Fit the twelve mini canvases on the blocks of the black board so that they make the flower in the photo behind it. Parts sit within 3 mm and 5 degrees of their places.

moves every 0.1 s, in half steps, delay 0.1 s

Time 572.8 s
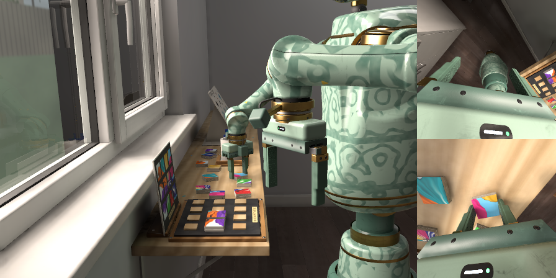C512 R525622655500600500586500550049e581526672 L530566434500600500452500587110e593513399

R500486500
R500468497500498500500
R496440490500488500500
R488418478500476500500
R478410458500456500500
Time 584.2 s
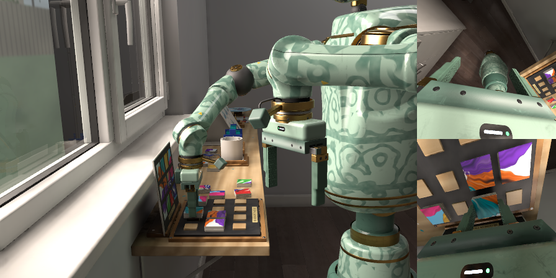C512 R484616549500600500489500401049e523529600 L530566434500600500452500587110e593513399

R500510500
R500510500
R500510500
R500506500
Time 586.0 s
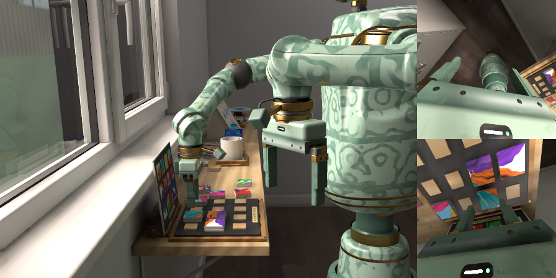C512 R484608552500600500479500402056e522522607 L530566434500600500452500587110e593513399

R513498596500566500500
R515500613500574500500e530502602
R517500621500578500500
R520500624500580500500
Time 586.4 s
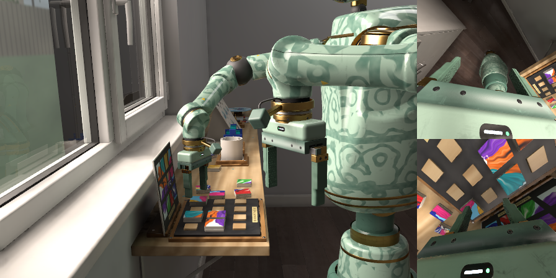C512 R487607573499600500435500424070e528522628 L530566434500600500452500587110e593513400

R520500624500580500500
R519500623499578499500
R519500623500578497500
R517500621501574499500
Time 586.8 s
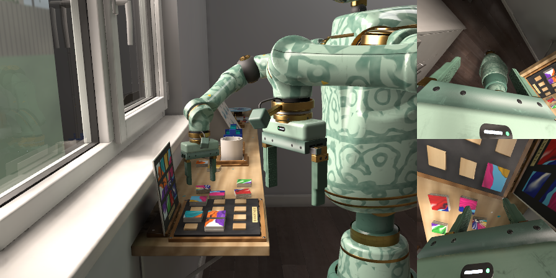C512 R491607600500600499404500474070e540522648 L530566434500600500452500587110e593513400

R517500621500566500500
R519500623500550500500
R518500626501532499500
R519500623501516499500
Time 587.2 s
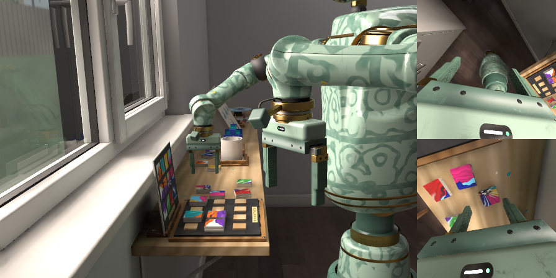C512 R495607627500600500401500517070e553521660 L530566434500600500452500587110e593513400

R519500623
R519500623
R520498622
R519498623
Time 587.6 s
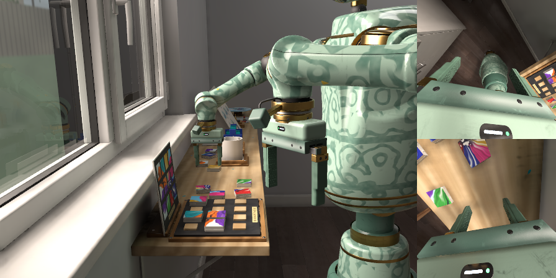C512 R499607653500600500402500522070e563520666 L530566434500600500452500587110e593513400

R517500621
R517500609
R516504596
R511518573
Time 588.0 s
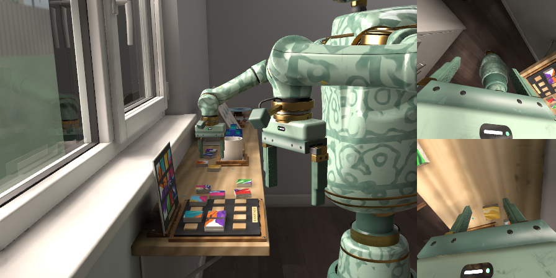C512 R502607678500600500402500521070e566521668 L530566434500600500452500587110e593513400

R506532551
R503536527500500500500
R501530510
R501516501
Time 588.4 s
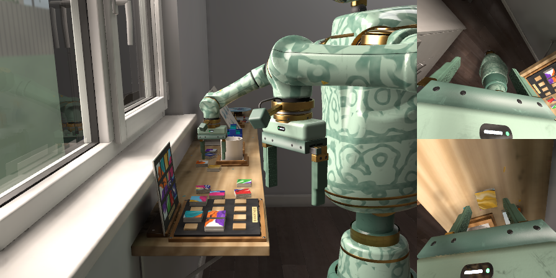C512 R503614688500600500402500521070e563526666 L530566434500600500452500587110e593513399

hold
hold
hold
hold
hold
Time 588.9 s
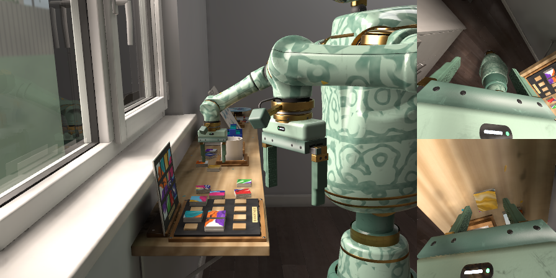C512 R504615688500600500402500521070e563526665 L530566434500600500452500587110e593513399

R501508499
R500518497
R500526497
R501528499499502501500
R503524500
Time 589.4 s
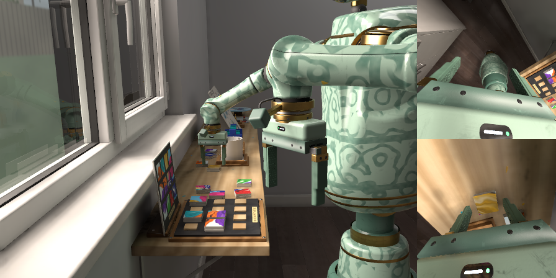C512 R504619688500600500402500521070e562529664 L530566434500600500452500587110e593513399

R501516499500500500473
R500508500
hold
R497498500
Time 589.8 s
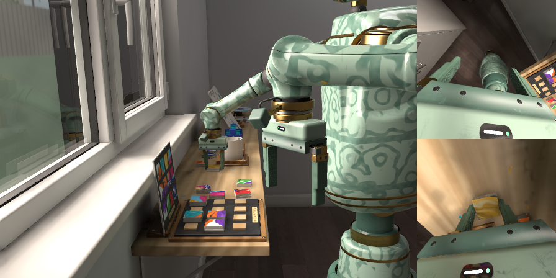C512 R504622688500600500402500522049e561531663 L530566434500600500452500587110e593513399

hold
hold
R500500500501500501490
hold
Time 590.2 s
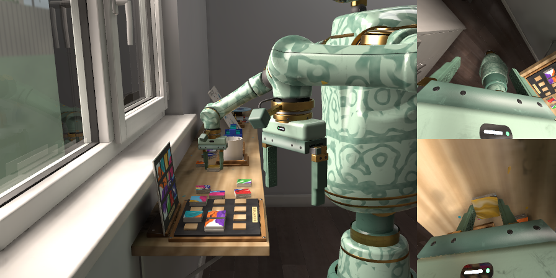C512 R503622688500600500402500522050e561531663 L530566434500600500452500587110e593513399

hold
R503486500
R501468499
R499444487
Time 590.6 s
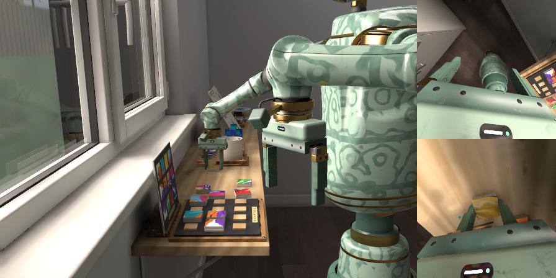C512 R503620688499600501402499522049e562528664 L530566434500600500452500587110e593513400

R497432470
R492442446
R488462420499498499500
R485482396499496499500
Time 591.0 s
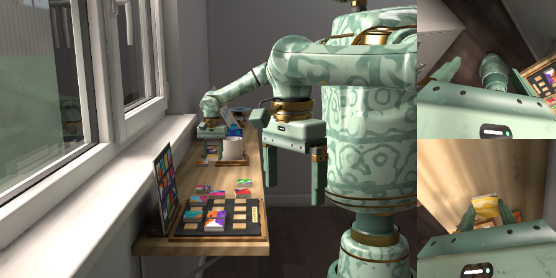C512 R502608679499600500402499522049e566521668 L530566434500600500452500587110e593513399

R484496383
R482498374500496500500e468494485
R482498374
R483498373500498500500
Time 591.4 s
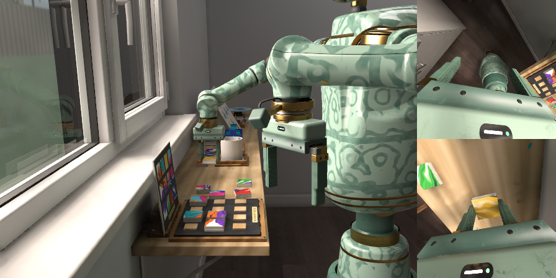C512 R498607653500600500402500519049e560520665 L530566434500600500452500587110e593513400

R483500373500498500500
R480500373500496500500
R482500371
R483498373497496500500
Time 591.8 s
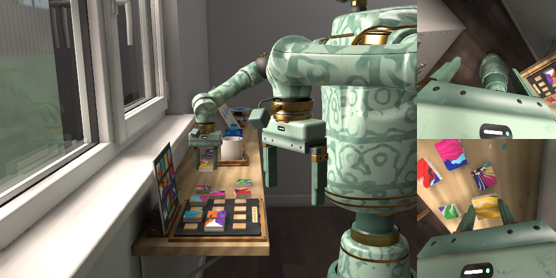C512 R494607626500600501401500517049e549522657 L530566434500600500452500587110e593513400

R483498376
R482498371
R482500374500498500500
R482500374500496500500
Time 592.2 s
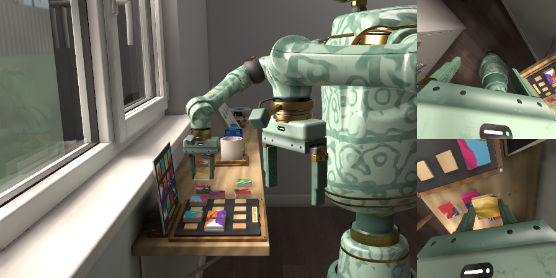C512 R490607598500600500401500515049e536525642 L530566434500600500452500587110e593513400

R483498376
R485498387499496501500
R487502404
R491516433
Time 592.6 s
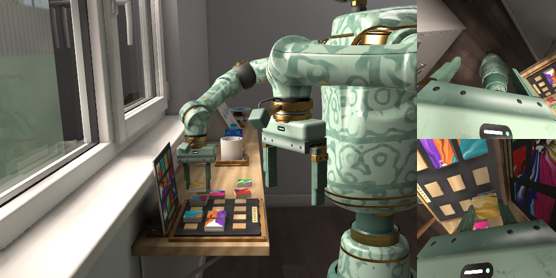C512 R487607573500600500401500513049e527527624 L530566434500600500452500587110e593513400

R494528454
R497534479
R499532493
R500518500
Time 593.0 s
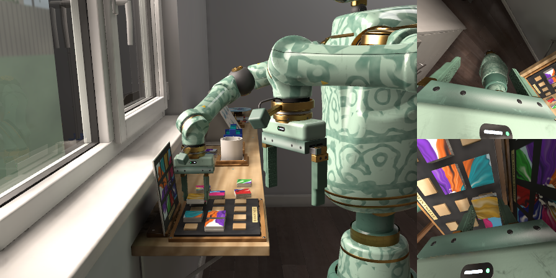C512 R486613564500600500401500512049e526532617 L530566434500600500452500587110e593513400

R501506501
hold
hold
hold
R499504501500498500500
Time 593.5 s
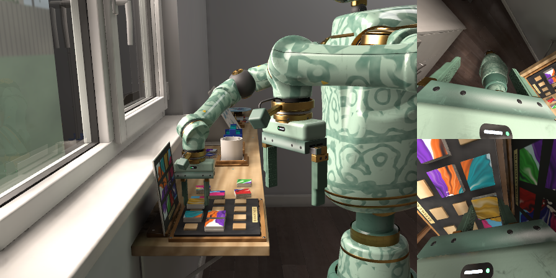C512 R486615564500600500401500512049e526532617 L530566434500600500452500587110e593513399

R499508501500496500500
R500510500
R500510500
R500510500
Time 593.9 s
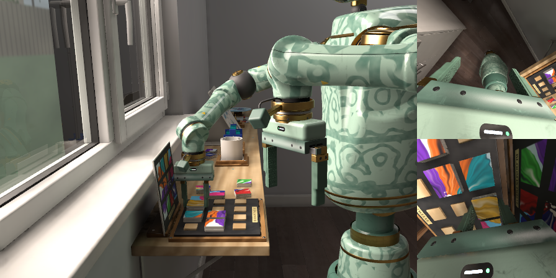C512 R485617564500600500401500511049e526533616 L530566434500600500452500587110e593513399

R503510500
R503508500
R500506500
hold
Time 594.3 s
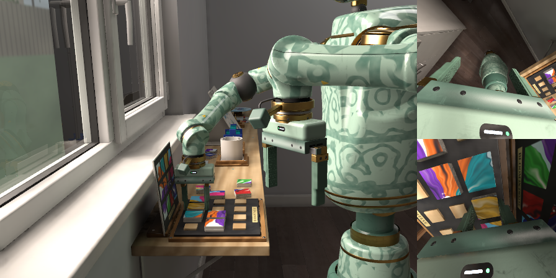C512 R485619564500600500401500511049e527534616 L530566434500600500452500587110e593513399

R500502500
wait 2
R500502500500500500510
R500500500500500500507
hold
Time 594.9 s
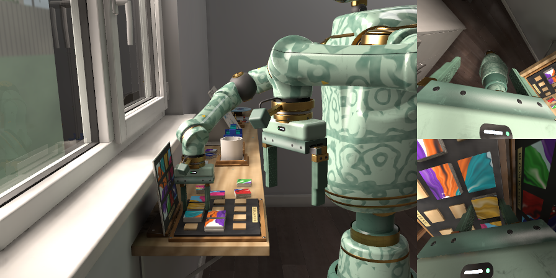C512 R485619564500600499401500511059e527535616 L530566434500600500452500587110e593513399

R500494500
R500484500
R501472501
R503450503
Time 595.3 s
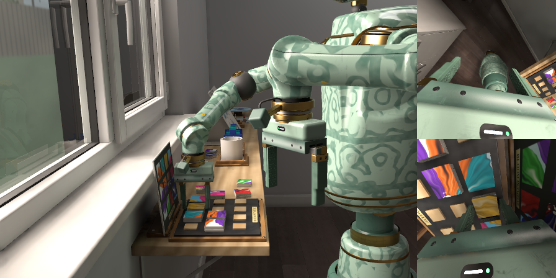C512 R485616564500600500401500511056e526533617 L530566434500600500452500587110e593513399

R502428509
R503420524500498500500
R506424543501496499514
R507444568501494499500
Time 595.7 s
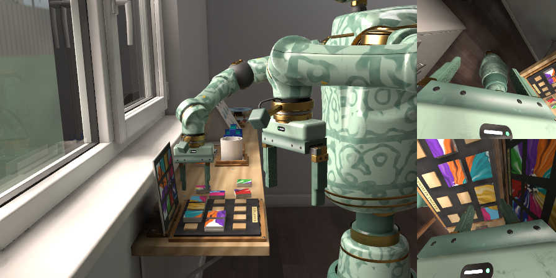C512 R486600569500600500400500509069e526522625 L530566434500600500452500587110e593513399

R511468590500494500500
R511486605500494500500
R512496615501492499500
R514504621501492499500
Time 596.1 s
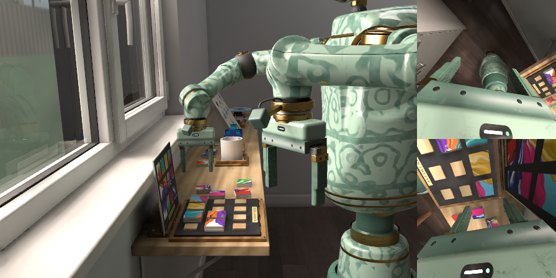C512 R488596591500600500400500504070e534517641 L530566434500600500452500587110e593513400

R515508618500492500500
R512528607500492500500
R510548593501494499500
R506568570501496499500
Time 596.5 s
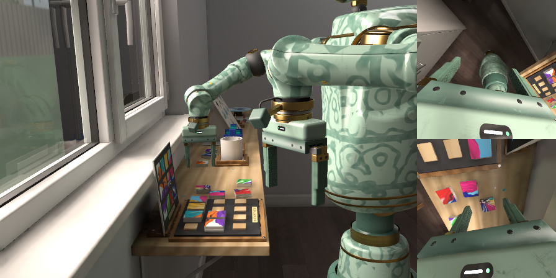C512 R491602614500600500400500498070e544519653 L530566434500600500452500587110e593513399

R504574547
R503558524500498500500
R502536509
R501518501
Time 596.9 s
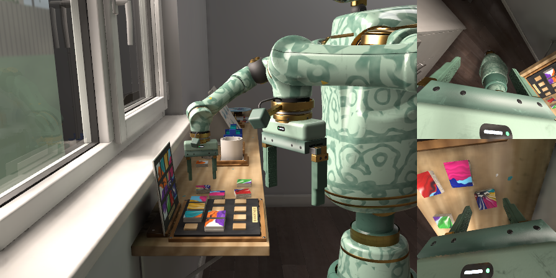C512 R491614621501600500400501497070e546525653 L530566434500600500452500587110e593513399

hold
hold
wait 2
R499506499
R499516499
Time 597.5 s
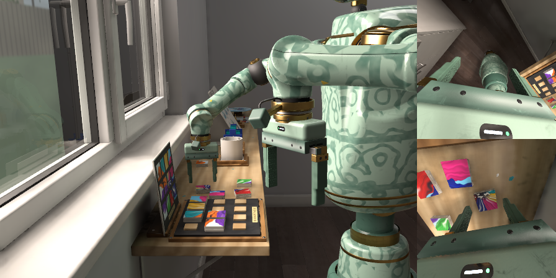C512 R491615621500600500400500497070e545526653 L530566434500600500452500587110e593513399

R501526499
R501530499
R499524499
R500516500500500500473
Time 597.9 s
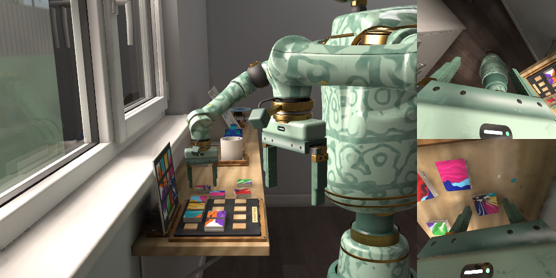C512 R491621621500600500400500497070e545529651 L530566434500600500452500587110e593513399

hold
R503502500
hold
hold
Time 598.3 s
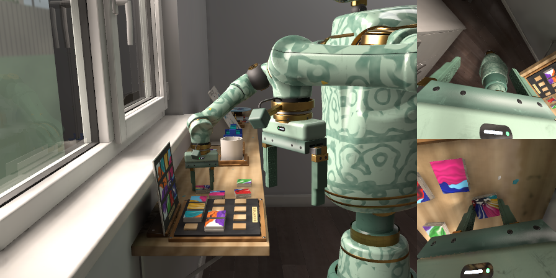C512 R491622621500600500400500497050e545530651 L530566434500600500452500587110e593513399

hold
R501500501500500500490
hold
hold
hold
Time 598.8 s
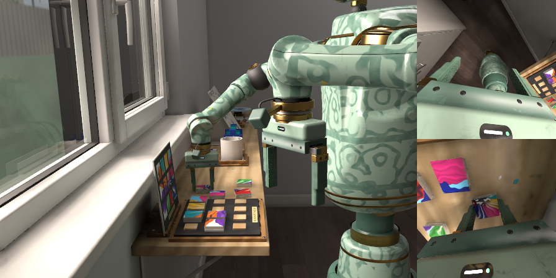C512 R491622621500600500400500497049e545530651 L530566434500600500452500587110e593513399

R500486500
R500466497
R502442485501502501500
R508432466
R512444438500504500500
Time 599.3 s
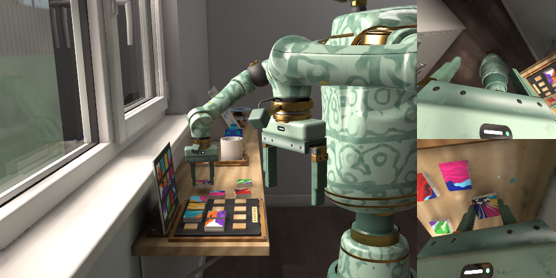C512 R492613618499600501400499498049e545524653 L530566434500600500452500587110e593513399

R516466413499508499500
R518484391500508500500
R520496375500508500500
R523500370500510500500
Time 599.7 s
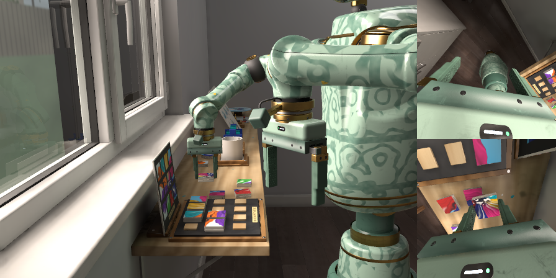C512 R495607598500600501400500503049e538523645 L530566434500600500452500587110e593513400

R524500371500510500500
R521498382499508501500
R519500398497506500500
R514514420497506500500
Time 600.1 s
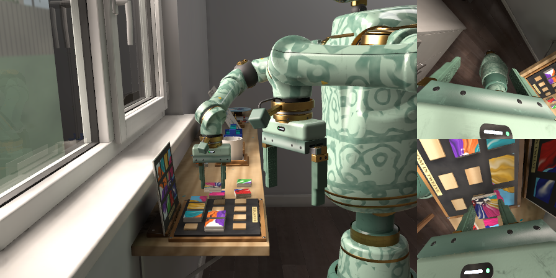C512 R500607572499600501400499509049e529527630 L530566434500600500452500587110e593513400

R509526449
R504532475
R502532493
R500520500
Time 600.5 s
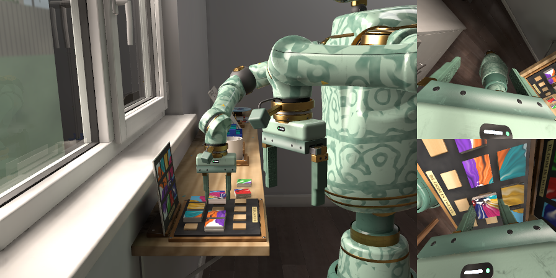C512 R501613562500600500401500511049e528532623 L530566434500600500452500587110e593513400

hold
hold
hold
R501502501
R501506501
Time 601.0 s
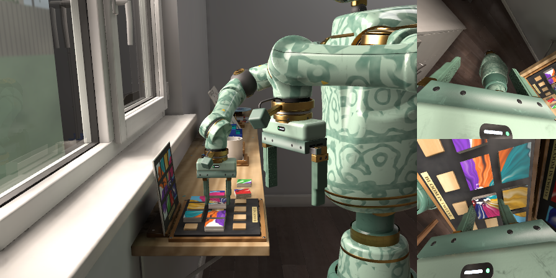C512 R501615562499600500401500511049e528532623 L530566434500600500452500587110e593513399

R501510501
R500510500
R500510500
R500510500
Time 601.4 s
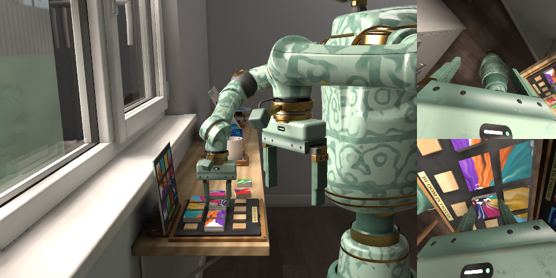C512 R501617562500600500401500511049e529534623 L530566434500600500452500587110e593513399

R501510501
R503508500
R501504499
hold
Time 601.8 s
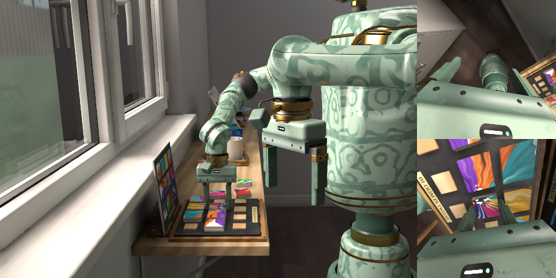C512 R501618562500600500401500511049e529534622 L530566434500600500452500587110e593513399

hold
R500504500501500501510
R500502500501500501504
hold
R500496500
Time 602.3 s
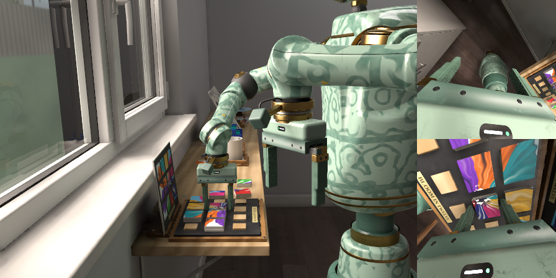C512 R501619562499600500401499511053e529535622 L530566434500600500452500587110e593513399

hold
R501494501
R501486501
R501474501
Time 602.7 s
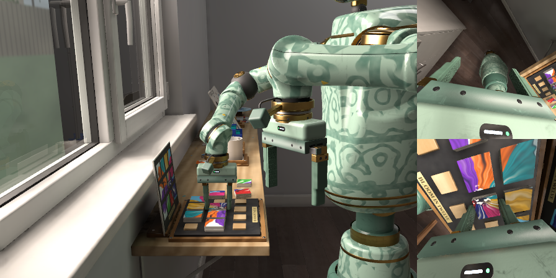C512 R502618562499600501401499511053e529534623 L530566434500600500452500587110e593513399

R503458503
R504448507
R510460526
R517478546500500500517
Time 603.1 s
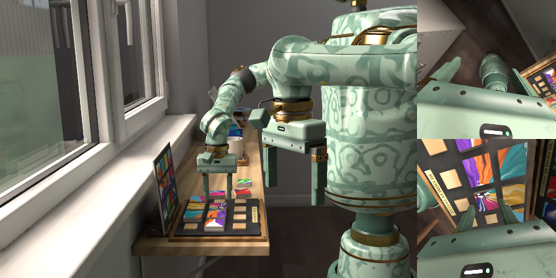C512 R502609564499600500401499511053e529528627 L530566434500600500452500587110e593513399

R527494572
R534500593501498499500
R541500609
R543500617
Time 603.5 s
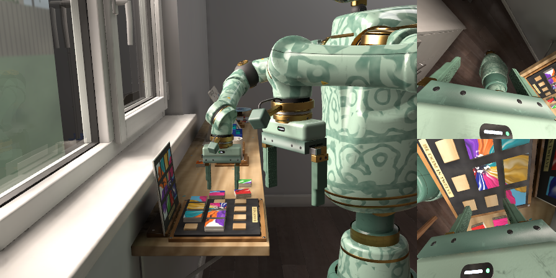C512 R508607580499600501401499511070e537525644 L530566434500600500452500587110e593513400

R544500619500498500500
R544500619
R546500617501498499500
R544500616
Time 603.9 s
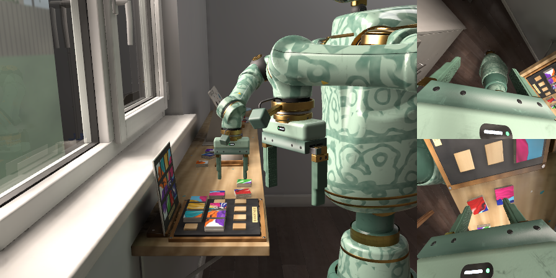C512 R518607606499600500400499510070e556521662 L530566434500600500452500587110e593513400

R542502610
R536504597
R528516574501498499500
R518530551
